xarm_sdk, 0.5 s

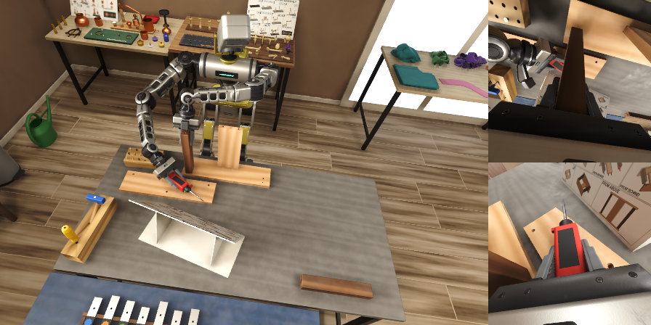R 619 -139 809, 43 75 -50, 86 -50 0, 42. L 514 -115 996, 37 0 -93, -2 100 -1, 36. Base. Camera 1331 177 1921, -63 -2 -78, -12 99 8
right.set_servo_cartesian([619.3, -139.3, 808.5, -179.6, -59.9, 59.5])
right.set_gripper_position(323)
left.set_servo_cartesian([514.2, -114.8, 995.5, -179.3, 21.8, -178.4])
left.set_gripper_position(277)
base.move(0.0, 0.0, 0.0)

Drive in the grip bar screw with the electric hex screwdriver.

right.set_servo_cartesian([619.0, -139.4, 809.9, -179.8, -60.0, 59.6])
right.set_gripper_position(244)
left.set_servo_cartesian([513.1, -120.3, 990.6, -179.3, 21.7, -179.5])
left.set_gripper_position(0)
base.move(0.0, -0.1, 0.0)
